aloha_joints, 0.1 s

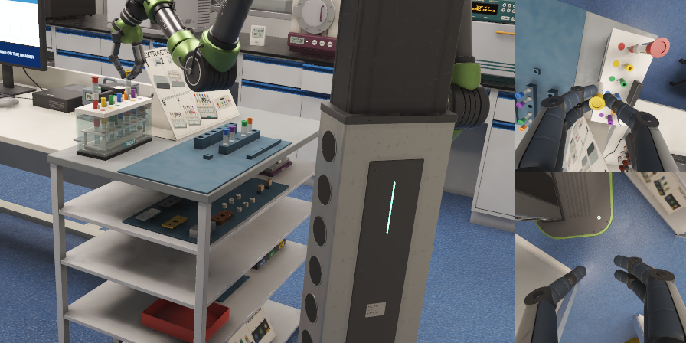R joints 1 -26 85 -1 -99 -1, 151 -223 713, 0 0 -100, 100 0 0, 39, tips 0 -29 145, 12 28 147, -12 28 147. L joints 18 22 100 -23 -89 -149, 584 432 1094, 0 -1 -100, 56 83 0, 7, tips 0 11 146, 12 -12 147, -12 -13 147. Torso joints 758. Base. Camera -1176 649 1435, 89 -32 -33, -31 -95 7
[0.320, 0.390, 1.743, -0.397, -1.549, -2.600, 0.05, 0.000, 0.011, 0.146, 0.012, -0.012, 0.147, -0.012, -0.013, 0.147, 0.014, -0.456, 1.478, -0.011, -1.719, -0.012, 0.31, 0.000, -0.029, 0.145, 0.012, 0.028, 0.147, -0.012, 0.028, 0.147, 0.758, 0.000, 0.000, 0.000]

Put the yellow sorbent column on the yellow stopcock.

[0.423, 0.445, 1.672, -0.342, -1.503, -2.673, 0.00, 0.000, 0.006, 0.144, 0.012, -0.009, 0.146, -0.012, -0.009, 0.146, 0.014, -0.456, 1.478, -0.011, -1.719, -0.012, 0.31, 0.000, -0.029, 0.146, 0.012, 0.028, 0.147, -0.012, 0.028, 0.147, 0.758, 0.000, 0.000, 0.000]
